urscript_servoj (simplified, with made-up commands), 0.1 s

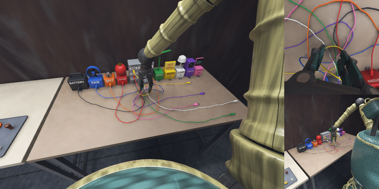R joints 144 15 19 115 -44 -37 75, 683 -169 90, 7 -3 -100, 53 85 1, 46. Torso joints 557. Base. Head -13 44. Camera 130 -18 589, 70 -16 -70, -22 -98 0
servoj([2.5152, 0.2564, 0.3231, 2.0061, -0.7661, -0.6498, 1.3133])
rq_move(150)
set_torso([0.557])
set_base([0.000, 0.000, 0.0000])
set_head([-0.2210, 0.7749])

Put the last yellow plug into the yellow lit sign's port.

servoj([2.5571, 0.2924, 0.2363, 2.0409, -0.7548, -0.6439, 1.3860])
set_torso([0.558])
set_base([0.000, 0.000, -0.0002])
